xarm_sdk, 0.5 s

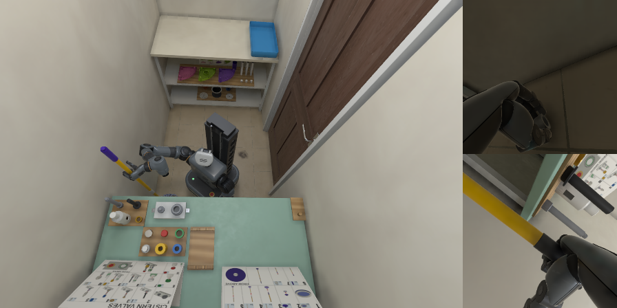R 490 -259 914, 38 -92 -3, 92 38 -2, 33, tips 17 -10 123, 24 40 67, 6 39 66, -13 36 60. L 494 641 32, 2 3 -100, -41 -91 -4, 23, tips 17 -26 123, 25 -66 125, 6 -66 124, -13 -41 58. Base. Camera 461 455 2051, -38 -23 -90, -62 78 6
right.set_servo_cartesian([490.0, -259.4, 914.0, -149.9, 87.9, 142.6])
right.set_gripper_position(289)
right.move_thumb(16.8, -9.7, 122.8)
right.move_index(24.4, 39.6, 66.5)
right.move_middle(5.6, 39.1, 65.6)
right.move_ring(-12.9, 36.2, 59.9)
left.set_servo_cartesian([494.2, 641.1, 31.9, -178.0, -0.4, -24.5])
left.set_gripper_position(203)
left.move_thumb(17.1, -26.2, 123.3)
left.move_index(25.2, -65.7, 124.6)
left.move_middle(5.6, -65.5, 124.3)
left.move_ring(-13.4, -41.0, 58.2)
base.move(0.0, 0.0, 0.0)

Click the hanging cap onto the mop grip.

right.set_servo_cartesian([489.4, -259.3, 915.0, -158.3, 87.2, 134.2])
right.set_gripper_position(307)
right.move_thumb(16.8, -9.9, 123.1)
right.move_index(24.3, 41.8, 63.4)
right.move_middle(5.6, 42.2, 61.3)
right.move_ring(-12.9, 38.4, 58.0)
left.set_servo_cartesian([471.0, 610.0, 71.0, -177.4, -0.6, -28.3])
left.set_gripper_position(73)
left.move_thumb(20.0, -52.8, 114.5)
left.move_index(24.2, -51.7, 120.7)
left.move_middle(5.6, -52.5, 119.4)
left.move_ring(-13.3, -41.9, 56.7)
base.move(0.1, 0.0, 0.0)
